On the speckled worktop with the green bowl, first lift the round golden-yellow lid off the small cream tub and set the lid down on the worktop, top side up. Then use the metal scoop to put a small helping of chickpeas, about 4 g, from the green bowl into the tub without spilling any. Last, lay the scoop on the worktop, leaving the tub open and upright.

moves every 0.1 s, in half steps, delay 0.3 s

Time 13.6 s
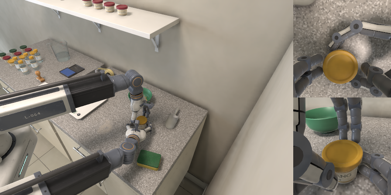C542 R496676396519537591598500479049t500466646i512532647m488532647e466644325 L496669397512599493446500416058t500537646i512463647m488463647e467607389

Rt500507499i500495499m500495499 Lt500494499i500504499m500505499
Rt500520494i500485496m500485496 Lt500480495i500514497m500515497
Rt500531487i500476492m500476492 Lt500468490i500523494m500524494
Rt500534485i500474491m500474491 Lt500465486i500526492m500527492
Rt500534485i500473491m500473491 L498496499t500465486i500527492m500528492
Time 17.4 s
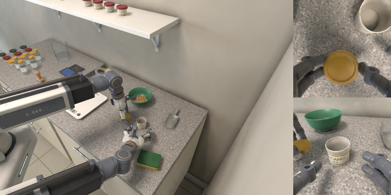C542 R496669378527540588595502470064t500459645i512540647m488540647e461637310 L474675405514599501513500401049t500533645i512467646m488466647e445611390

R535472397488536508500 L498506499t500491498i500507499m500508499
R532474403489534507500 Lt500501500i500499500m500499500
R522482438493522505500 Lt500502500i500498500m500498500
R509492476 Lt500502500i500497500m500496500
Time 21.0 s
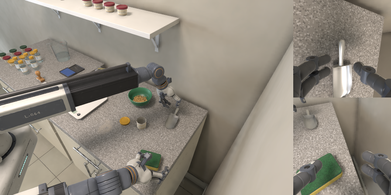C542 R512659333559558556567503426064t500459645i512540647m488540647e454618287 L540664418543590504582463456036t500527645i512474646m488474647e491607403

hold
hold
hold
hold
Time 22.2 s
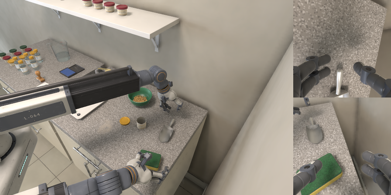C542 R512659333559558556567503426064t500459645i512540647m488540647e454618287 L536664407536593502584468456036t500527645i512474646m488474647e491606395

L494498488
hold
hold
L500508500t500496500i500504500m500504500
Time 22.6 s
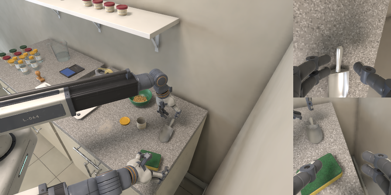C542 R512659333559558556567503426064t500459645i512540647m488540647e454618287 L533664400531595499585472455036t500527645i512474646m488474647e491605389

L500522497t500493499i500505499m500506499
L501536496502498501500t500498500i500503500m500503500
L504540495t500492498i500506499m500507499
L504536498t500501501i500500501m500500501
L504528498
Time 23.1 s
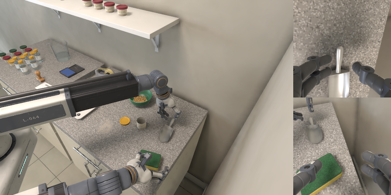C542 R512659333559558556567503426064t500459645i512540647m488540647e454618287 L534668399531595500585472455027t500522645i512478646m488478646e492609389

L504518498m500497500
L503512500i500499500
L500504500
hold
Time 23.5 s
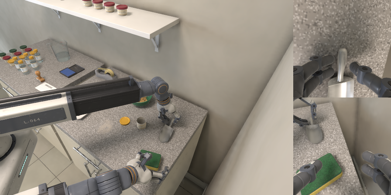C542 R512659333559558556567503426064t500459645i512540647m488540647e454618287 L535675399530595500585473455027t500522646i512478647m488479647e493615389

hold
Lt500494500i500505500m500504501
hold
Lt500494500i500505500
Lt500494500i500505500m500505500
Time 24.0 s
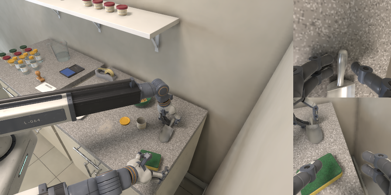C542 R512659333559558556567503426064t500459645i512540647m488540647e454618287 L535676399530595500585473455028t500523646i512478647m488479646e493615389

Lt500494500i500505500m500506500
Lt500494500i500505500m500506500
Lt500499500i500501500m500506500
Lt500493497i500506498m500505498
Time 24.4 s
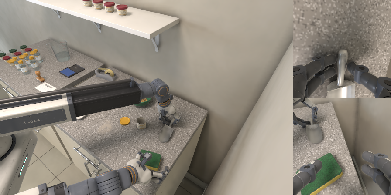C542 R512659333559558556567503426064t500459645i512540647m488540647e454618287 L535676399530595500585473455014t500515646i512484647m488484647e493615389

Lt500480489i500515493m500514493
Lt500469481i500524488m500522488
L498492499t500468479i500526487m500524487
L498486499t500469481
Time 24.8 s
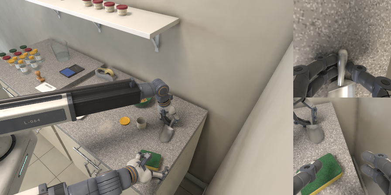C542 R512659333559558556567503426064t500459645i512540647m488540647e454618287 L535676399530595500585473455010t500513646i512486647m488487647e493615389

L498476499
L498468499
L498466499
L498470499
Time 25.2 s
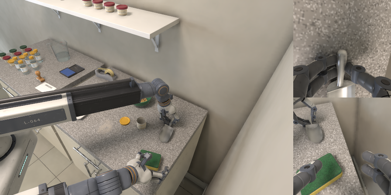C542 R512659333559558556567503426064t500459645i512540647m488540647e454618287 L535675399530595500585473455007t500511645i512486646m488488646e493614389

L498480499
hold
hold
L498496499
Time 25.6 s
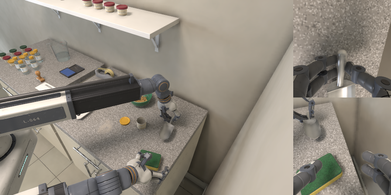C542 R512659333559558556567503426064t500459645i512540647m488540647e454618287 L535669399531595500585473455007t500511645i512486646m488488646e493609389

hold
L497490503501502498500
L496482512506504492500
L491468524511508486500
L486456533516512480500
L484448536520512475500
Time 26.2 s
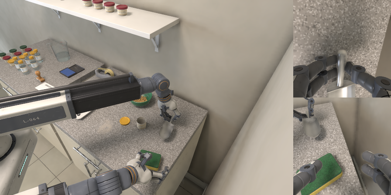C542 R512659333559558556567503426064t500459645i512540647m488540647e454618287 L535668400531595501585472454007t500511645i512486646m488488646e492608389

L481446536521512474500
L478448536521514474500
L478448536521514474500
L477450535521514474500
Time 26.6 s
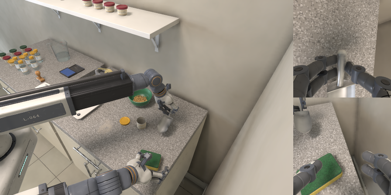C542 R512659333559558556567503426064t500459645i512540647m488540647e454618287 L533659406545589509576467445007t500511645i512486646m488488646e481604390

L474450533521514474500
L472454531521514474500
L472456531521512474500
L470462530521512474500
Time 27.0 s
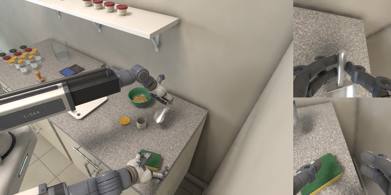C542 R512659333559558556567503426064t500459645i512540647m488540647e454618287 L529649414562577516563463432007t500511645i512486646m488488646e468602392

L468464530521514474500
L466466529523514475500
L465470531523514475500
L463476529520514475500
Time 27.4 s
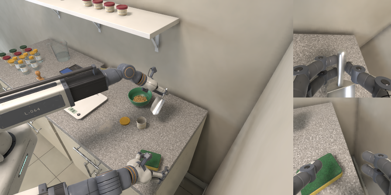C542 R512659333559558556567503426064t500459645i512540647m488540647e454618287 L524641421577561520550464421007t500511645i512486646m488488646e455603394

L462480528520514475500
L460482527521514474500
L460486527521514474500
L459488529521514474500
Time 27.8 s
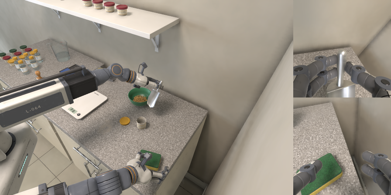C542 R512659333559558556567503426064t500459645i512540647m488540647e454618287 L517635427588543520536469412007t500511645i512486646m488488646e443608399

L459490529521514474500
L458494530521514474500
L458496530523514475500
L456498529523514475500
